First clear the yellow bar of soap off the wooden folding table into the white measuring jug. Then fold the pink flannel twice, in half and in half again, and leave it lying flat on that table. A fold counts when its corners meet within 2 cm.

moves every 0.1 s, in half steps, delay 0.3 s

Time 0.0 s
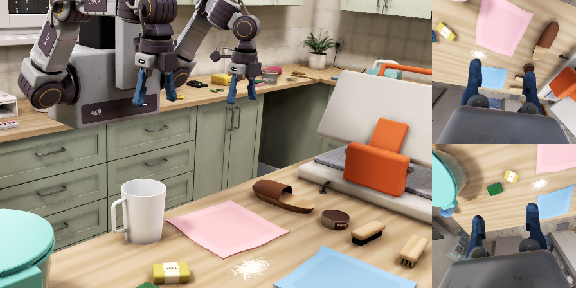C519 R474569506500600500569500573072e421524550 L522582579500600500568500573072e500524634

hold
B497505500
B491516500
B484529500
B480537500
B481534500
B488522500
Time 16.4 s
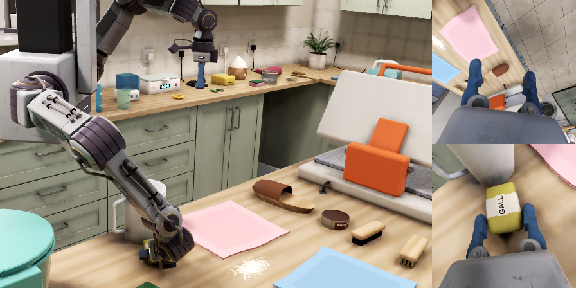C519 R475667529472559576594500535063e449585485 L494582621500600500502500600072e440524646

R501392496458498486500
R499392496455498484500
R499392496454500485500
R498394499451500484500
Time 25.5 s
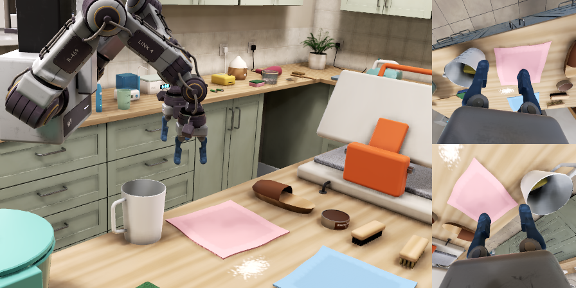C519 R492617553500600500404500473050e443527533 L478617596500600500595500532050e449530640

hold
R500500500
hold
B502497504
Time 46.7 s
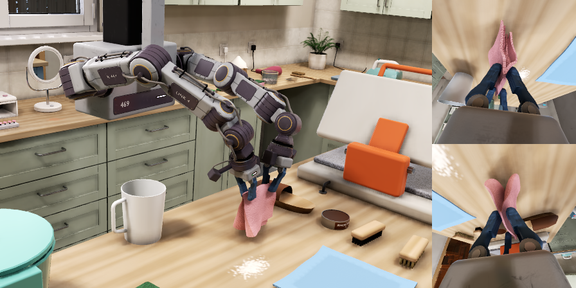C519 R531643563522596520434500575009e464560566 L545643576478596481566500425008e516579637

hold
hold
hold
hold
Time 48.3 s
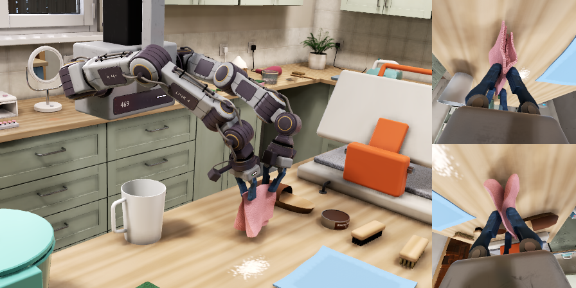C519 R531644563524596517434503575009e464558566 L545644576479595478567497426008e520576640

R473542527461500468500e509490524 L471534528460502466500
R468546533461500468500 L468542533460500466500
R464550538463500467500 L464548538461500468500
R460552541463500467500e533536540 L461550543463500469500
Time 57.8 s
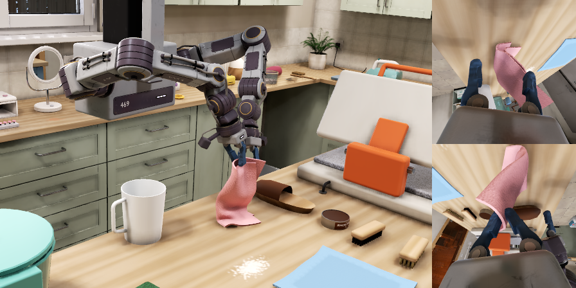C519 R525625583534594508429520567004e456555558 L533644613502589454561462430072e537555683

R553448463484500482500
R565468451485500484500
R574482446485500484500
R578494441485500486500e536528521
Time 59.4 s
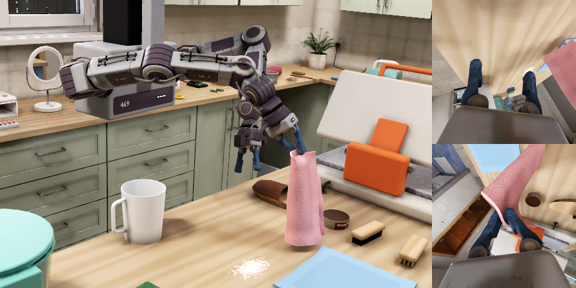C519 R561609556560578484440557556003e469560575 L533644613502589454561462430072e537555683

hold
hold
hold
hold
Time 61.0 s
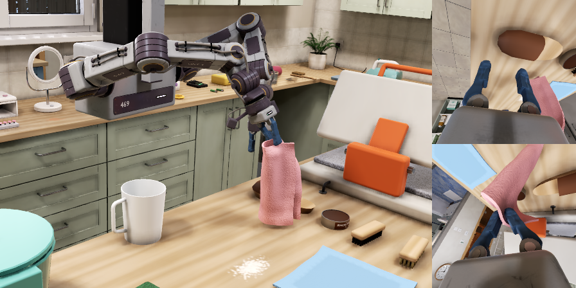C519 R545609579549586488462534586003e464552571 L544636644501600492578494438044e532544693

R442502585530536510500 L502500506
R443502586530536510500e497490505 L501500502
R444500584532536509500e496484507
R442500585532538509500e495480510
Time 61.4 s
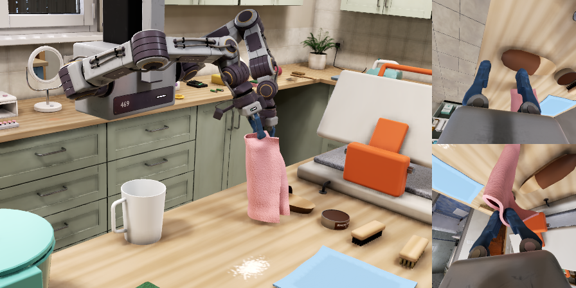C519 R536609592543590493480517596003e463550571 L546635649500600499581500441044e531543693

R442502585532538509500
R443502586530538510500
R443502586530536510500e499490511
R443500586532536509500e501492510
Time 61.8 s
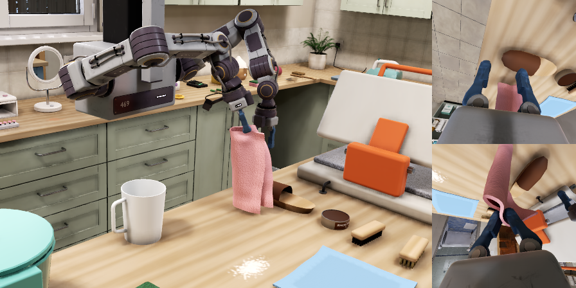C519 R527609605539592500500500600003e462548572 L546635650500600500581500441044e531543693

R445500581530534510500
R459500558523526508500
hold
R491500513
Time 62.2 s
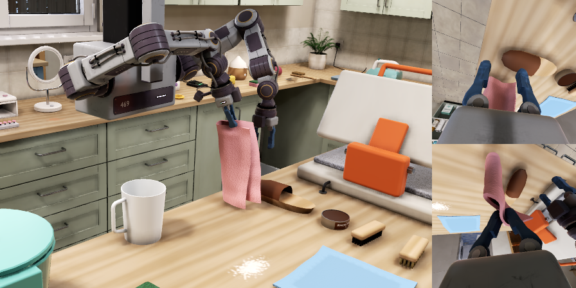C519 R519609617536593507518486597003e462547573 L546635650500600500581500441044e531543693

hold
hold
R500500500
hold
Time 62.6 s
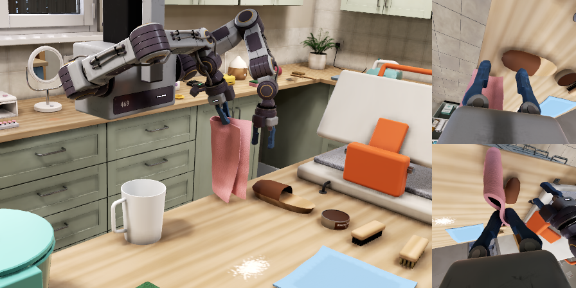C519 R515609623534593511527479594003e462547574 L546635650500600500581500441044e531542693

B500498502
B501494508
B502488517
B503482528
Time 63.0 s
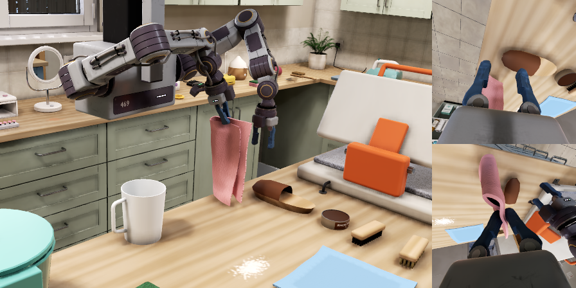C519 R515609623534594511527479594003e462547574 L546635650500600500581500441044e531542693

B504476537
B505470546
B506464553
B507459561
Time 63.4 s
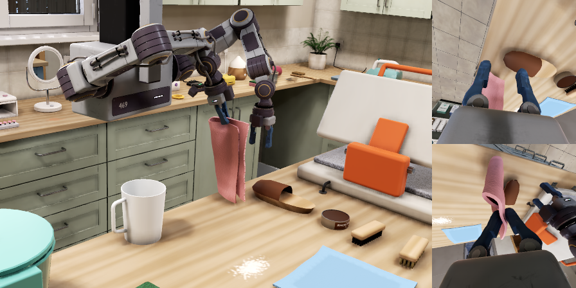C519 R514609623533594513521479595003e464547571 L544635651500600500584500446044e527542693

B508455567
B509452573
B510449578
B511446582
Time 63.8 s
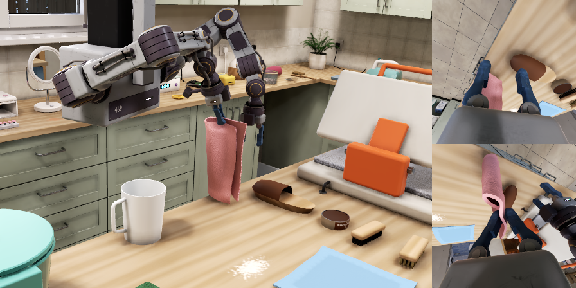C519 R510609621530594519504479598003e471547561 L534635655500600500593500462044e509542693

B512444584
B512443586
B512443586
B511444586
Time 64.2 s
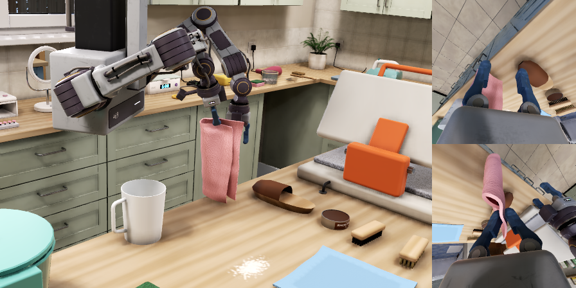C519 R506609619525594525481479596003e482547551 L522635657500600500599500485044e488542688

B511445584
B511447581
B510449577
B509453572
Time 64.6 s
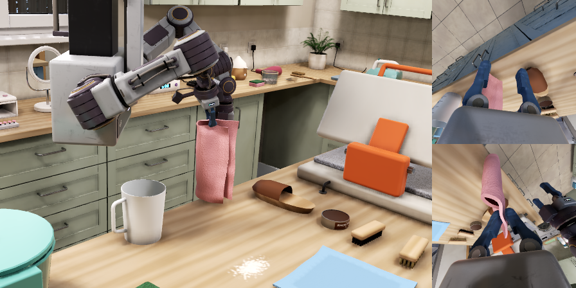C519 R503609615519594530461479590003e492547545 L510635656500600500600500506044e473542681

B508456566
B507461559
B506466552
B505471544
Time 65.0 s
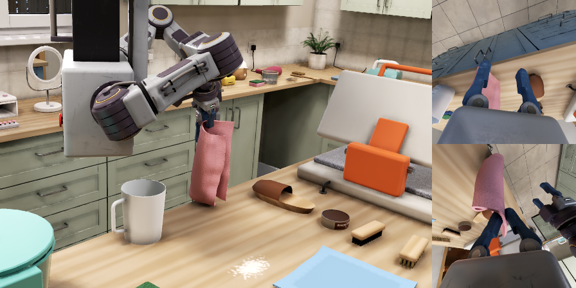C519 R501609612512594533442479579003e506547540 L499635652500600500596500528044e457542668

B504476535
B503483525
B502489516
hold
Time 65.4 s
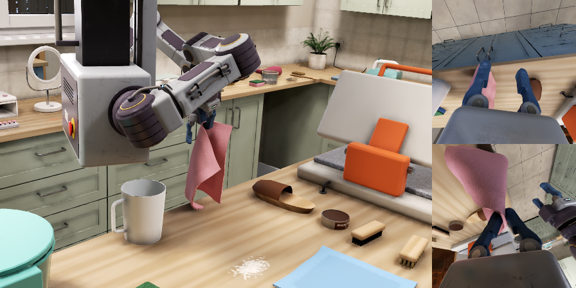C519 R500609609507594535432479570003e516547539 L492635649500600500591500541044e448542658

hold
hold
hold
hold
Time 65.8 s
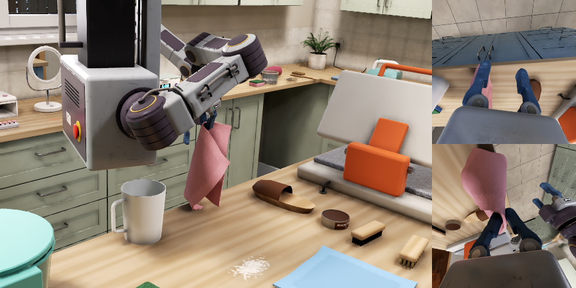C519 R500609608506594535429479567003e519547539 L491635648500600500589500545044e445542654

hold
hold
hold
hold
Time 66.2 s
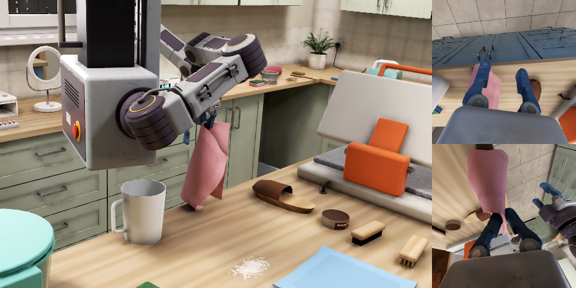C519 R500609608506594535429479567003e519547539 L491635648500600500589500545044e445542654

hold
hold
hold
hold
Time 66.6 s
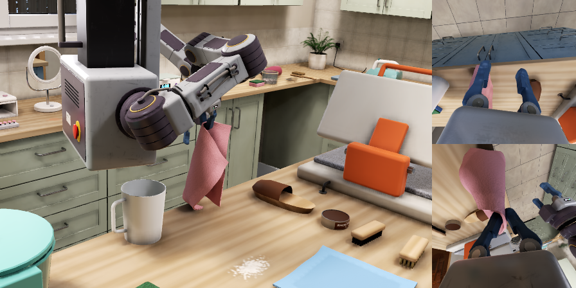C519 R500609608506594535429479567003e519547539 L491635648500600500589500545044e445542654

hold
hold
hold
hold
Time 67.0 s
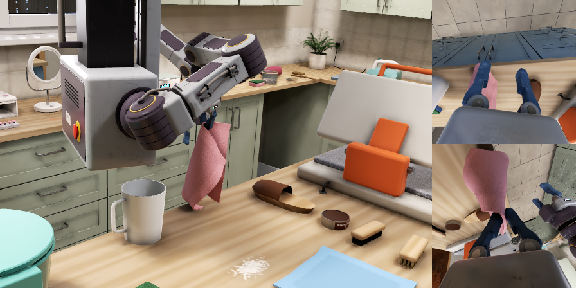C519 R500609608506594535429479567003e519547539 L491635648500600500589500545044e445542654

hold
hold
hold
hold
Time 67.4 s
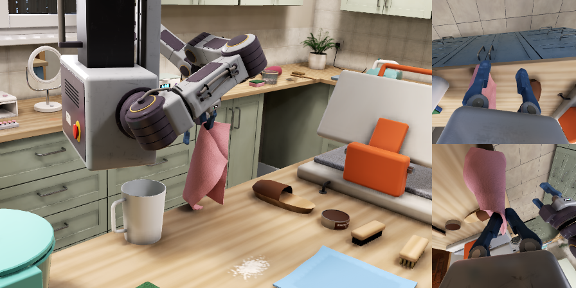C519 R500609608506594535429479567003e519547539 L491635648500600500589500545044e445542654

hold
hold
hold
hold
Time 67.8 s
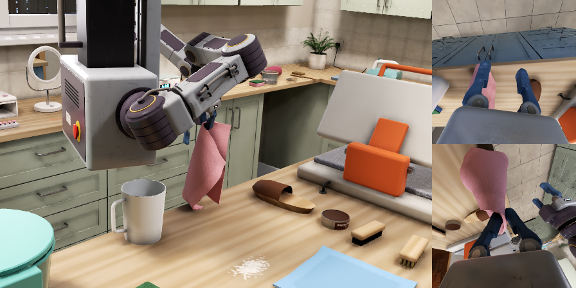C519 R500609608506594535429479567003e519547539 L491635648500600500589500545044e445542654

hold
hold
hold
hold
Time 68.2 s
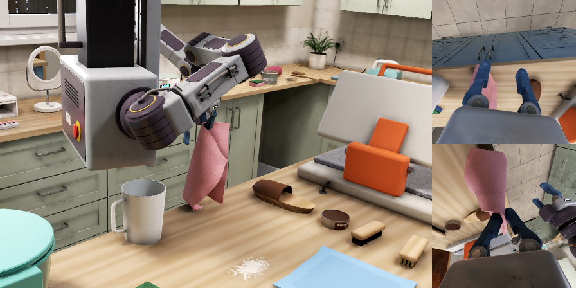C519 R500609608506594535429479567003e519547539 L491635648500600500589500545044e445542654

hold
hold
hold
hold
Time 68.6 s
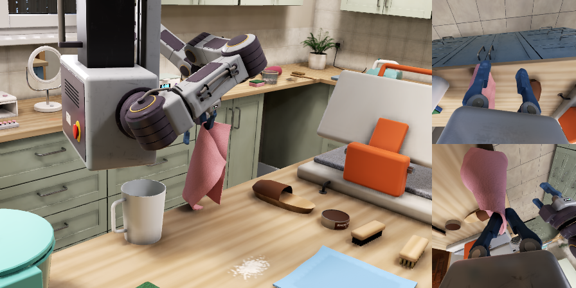C519 R500609608506594535429479567003e519547539 L491635648500600500589500545044e445542654

hold
hold
hold
hold
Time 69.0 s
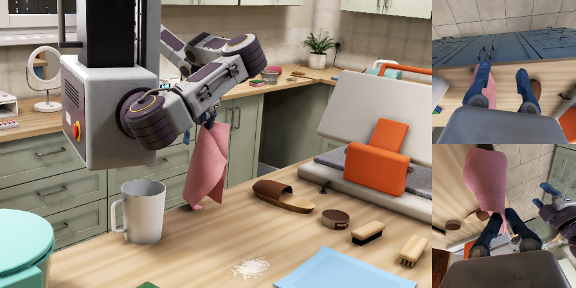C519 R500609608506594535429479567003e519547539 L491635648500600500589500545044e445542654

hold
hold
hold
hold
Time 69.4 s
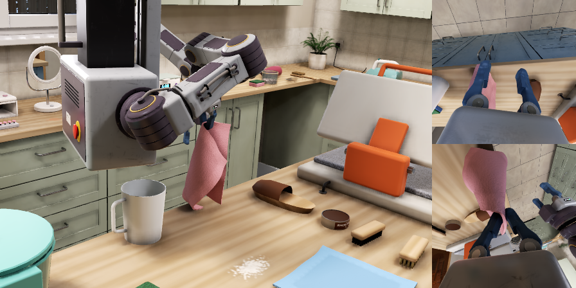C519 R500609608506594535429479567003e519547539 L491635648500600500589500545044e445542654

hold
hold
hold
hold
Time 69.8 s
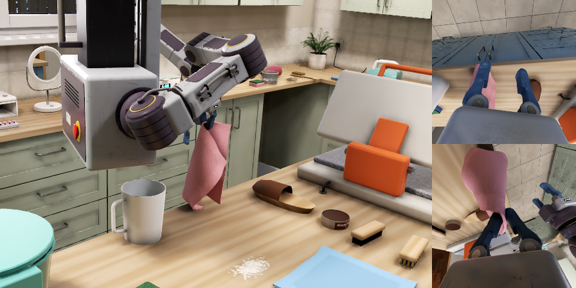C519 R500609608506594535429479567003e519547539 L491635648500600500589500545044e445542654

R503496497
R523476478497500497500e497474478
R545454457493500492500e499454454
R566446436491500490500e504450436
R577452424488500489500e506452423
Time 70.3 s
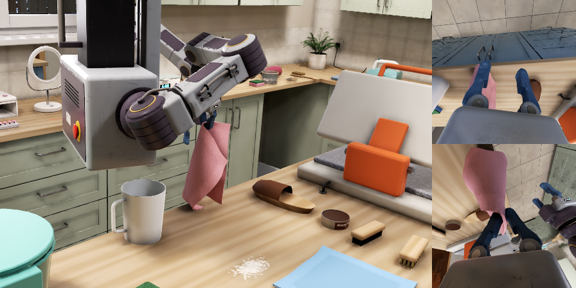C519 R500609608506594535429479567003e519547539 L491635648500600500589500545044e445542654

R588470417489500491500e510462415
R594484411491500490500
R599494407491500492500
R599498405491500492500
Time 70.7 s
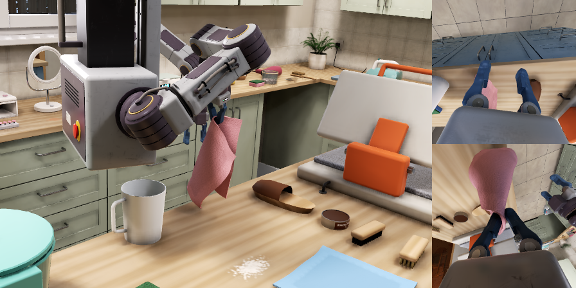C519 R510601598511595531428486568003e520539526 L491635648500600500589500545044e445542654

R599500405491500492500
R601500405491500492500
R601500405491500492500e501498422
R601500405491500490500
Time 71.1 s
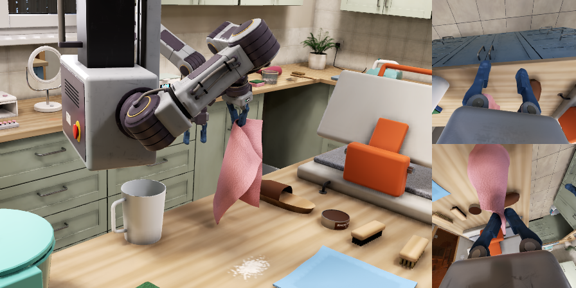C519 R524600585514595527427491568003e523537515 L491635648500600500589500545044e445542654

R599500405491500490500
R596502410491500490500
R581510423491500492500
R562518441493502492500
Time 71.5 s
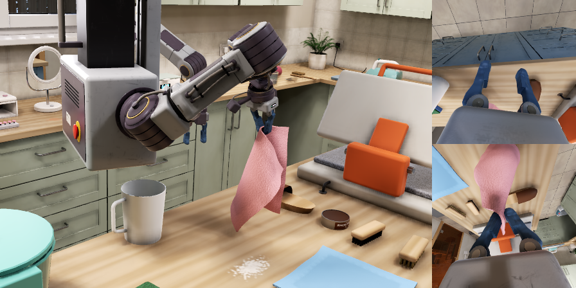C519 R540600570518596523427497568003e524538502 L491635648500600500589500545044e445543654

R531534470493502492500
R503548497494500494500
R479560521494500494500
R464566534494500495500
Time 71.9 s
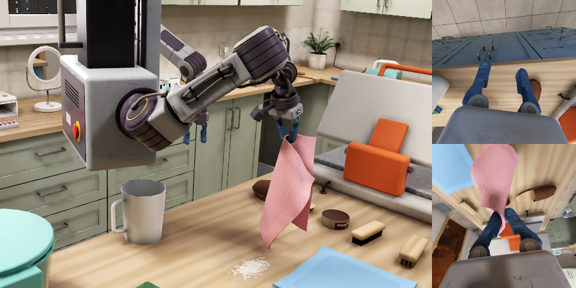C519 R554602557523596519427504568003e525539493 L491635648500600500589500545044e445543654

R456570541496500495500
R453572544496500495500e519522561
R449574547496500495500e519526568
R448576549496500495500
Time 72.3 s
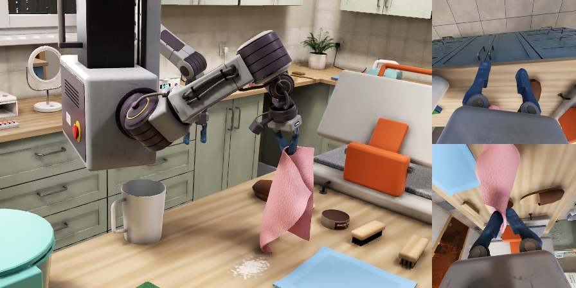C519 R552611559526595515427509568003e527542499 L491635648500600500589500545044e445543654

R446578550
R446580550497500497500
R444580550497500497500
R444580550497500497500
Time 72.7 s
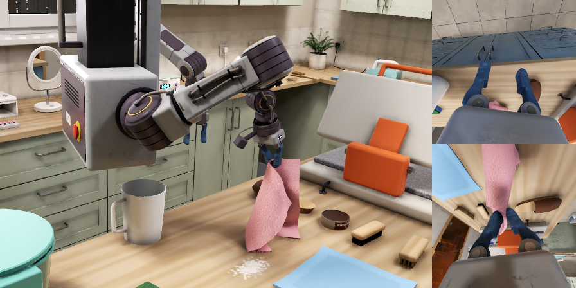C519 R545622566528595513428512568003e529545508 L491635648500600500589500545044e445542654

R444580550497500497500
R444580550497500497500
R444580550496498495500
R445578552e472564588
